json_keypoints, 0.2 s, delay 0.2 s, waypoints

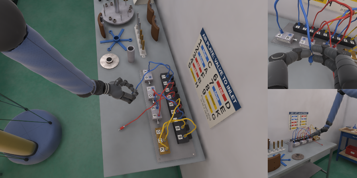R 204 -1057 150, 30 -76 -58, -89 -44 12, 0, tips 0 -14 159, 15 5 161, -15 11 160. Base. Camera -246 -1127 1041, 46 8 -88, 14 -99 -1
{"arm": {"points": [167.7, -965.5, 219.1, 212.4, -1052.2, 148.4, 194.7, -1061.0, 150.8], "thumb": [0.0, -14.2, 158.7], "index": [15.2, 5.3, 160.7], "middle": [-15.2, 11.1, 159.9]}, "base": [0.0, 0.0, 0.000]}

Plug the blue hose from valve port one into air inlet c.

{"arm": {"points": [238.1, -959.7, 194.0, 267.6, -1067.7, 149.5, 248.1, -1071.9, 151.4], "thumb": [0.0, -4.9, 153.2], "index": [15.2, -3.5, 155.5], "middle": [-15.2, 5.0, 156.7]}, "base": [-0.1, 0.0, -0.001]}
